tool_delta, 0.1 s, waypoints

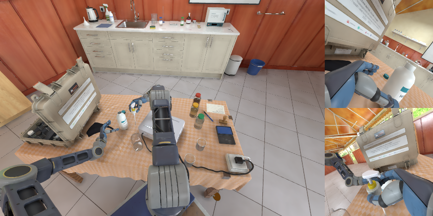R -189 646 602, -24 33 -91, -97 0 26, 30, tips 13 18 104, 20 61 105, 5 61 105, -9 36 47. L -339 740 547, 66 17 73, 74 0 -67, 81, tips 13 11 103, 18 -89 104, 4 -90 105, -11 -90 102. Camera 829, 0 72 69, 100 0 0

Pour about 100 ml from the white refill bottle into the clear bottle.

R500501500501500500485t500508499i499496499m500496499r501499501 L500499506500500500499t500500500i500500500m500499500r500500500
